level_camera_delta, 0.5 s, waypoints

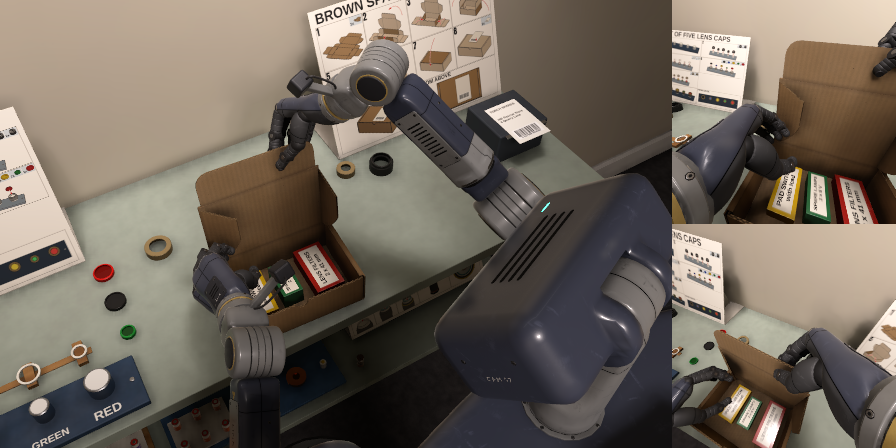R -102 723 754, -36 88 -30, -55 5 83, 0, tips 18 40 124, 22 52 126, 6 51 124, -12 48 121, -27 48 109. L -173 853 652, 17 64 75, 84 31 -45, 35, tips 15 -22 124, 21 -70 125, 4 -73 125, -13 -73 122, -28 -75 109. Base. Camera 1758, -2 76 65, 100 2 0

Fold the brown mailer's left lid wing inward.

R499512499499500498501t502534481i497478489m499493496r501495498l501500500 L504501516503486502501t500500500i500498501l500500500 B500500500
